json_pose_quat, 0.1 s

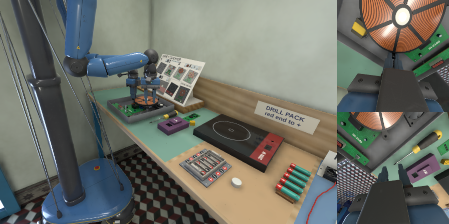R 292 -281 971, 0 0 -100, 86 -50 0, 31. L 326 -46 914, 0 0 -100, -86 -50 0, 8. Base. Camera -184 -947 1295, 61 66 -43, 75 -65 7
{"right": {"position": [0.292, -0.281, 0.971], "rotation": [0.002, 0.867, 0.499, -0.002], "gripper": 0.031}, "left": {"position": [0.326, -0.046, 0.914], "rotation": [0.001, -0.867, 0.498, 0.001], "gripper": 0.008}, "base": [0.000, 0.000, 0.000]}

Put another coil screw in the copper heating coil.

{"right": {"position": [0.296, -0.284, 0.971], "rotation": [0.002, 0.881, 0.472, -0.002], "gripper": 0.018}, "left": {"rotation": [0.001, -0.867, 0.498, -0.003], "gripper": 0.018}}
